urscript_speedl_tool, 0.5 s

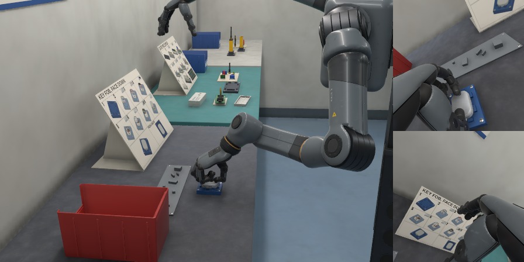R -66 191 1483, 0 100 0, -91 0 41, 96, tips 17 -13 122, 29 106 124, 6 107 125, -18 107 121. L 27 620 1240, 0 100 10, 100 -1 4, 12, tips 18 -26 107, 26 -66 108, 6 -44 75, -13 -40 66. Camera 1446, -1 34 94, 100 2 0

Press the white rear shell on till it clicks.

speedl(in_tool([0.000, 0.000, 0.000, 0.00, 0.00, 0.00]), a=5) # right
rq_move(0) # right
set_thumb([0.000, 0.000, 0.000]) # right
set_index([0.000, 0.000, 0.000]) # right
set_middle([0.000, 0.000, 0.000]) # right
set_ring([0.000, 0.000, 0.000]) # right
speedl(in_tool([-0.001, 0.001, 0.022, 0.00, 0.00, 0.00]), a=5) # left
rq_move(216) # left
set_thumb([-0.002, 0.000, 0.003]) # left
set_index([-0.001, -0.001, 0.002]) # left
set_middle([0.000, 0.000, 0.000]) # left
set_ring([0.000, 0.000, 0.000]) # left
